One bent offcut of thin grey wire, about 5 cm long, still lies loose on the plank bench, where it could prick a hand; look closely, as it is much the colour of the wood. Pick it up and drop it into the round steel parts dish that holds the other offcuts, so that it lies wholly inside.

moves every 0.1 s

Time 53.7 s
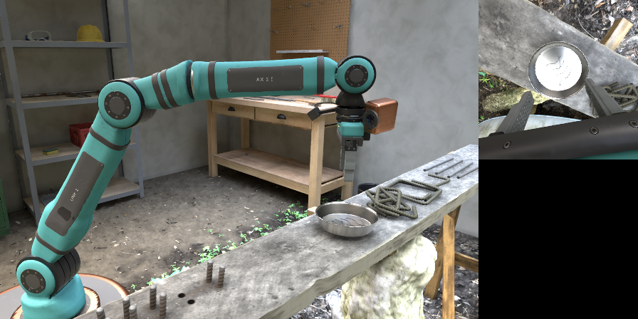C515 R562569460500600500517500599080

hold
hold
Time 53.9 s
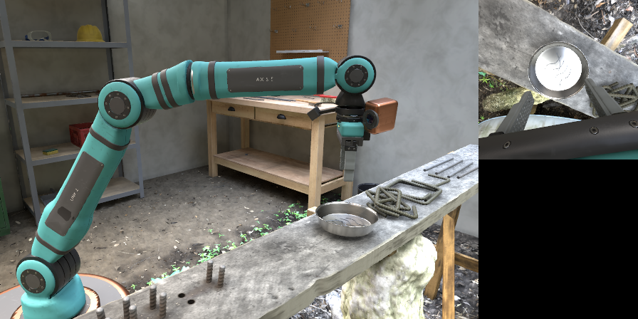C515 R562569460500600500517500599080

hold
hold
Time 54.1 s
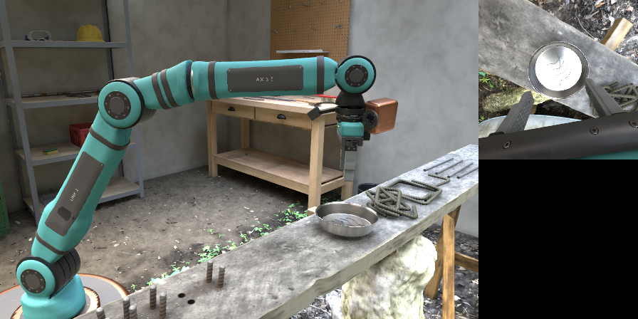C515 R562569460500600500517500599080

done
